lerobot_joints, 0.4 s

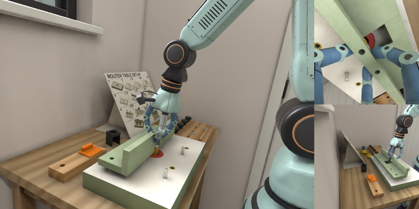R joints 8 -6 136 2 28 58, 324 -47 85, 18 -3 -98, 38 -92 10, 32, tips 0 -27 144, 13 9 144, -25 16 145. Torso joints 171. Base. Camera 167 481 312, 29 -93 -23, -94 -32 10
{"j1.pos": 7.9, "j2.pos": -5.8, "j3.pos": 135.8, "j4.pos": 2.4, "j5.pos": 28.4, "j6.pos": 57.7, "grip.pos": 23, "thumb_x.pos": 0.0, "thumb_y.pos": -27.4, "thumb_z.pos": 144.3, "index_x.pos": 13.1, "index_y.pos": 8.7, "index_z.pos": 143.7, "middle_x.pos": -24.6, "middle_y.pos": 15.7, "middle_z.pos": 145.4, "t1.pos": 171.3, "forward.pos": 0.0, "left.pos": 0.0, "turn_left.pos": 0.0}

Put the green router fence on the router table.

{"j1.pos": 7.8, "j2.pos": -4.8, "j3.pos": 136.4, "j4.pos": 2.4, "j5.pos": 26.6, "j6.pos": 57.7, "grip.pos": 12, "thumb_x.pos": 0.0, "thumb_y.pos": -19.5, "thumb_z.pos": 141.4, "index_x.pos": -7.8, "index_y.pos": -4.7, "index_z.pos": 128.2, "middle_x.pos": -12.4, "middle_y.pos": 19.7, "middle_z.pos": 141.9, "t1.pos": 171.4, "forward.pos": 0.0, "left.pos": 0.0, "turn_left.pos": 0.0}
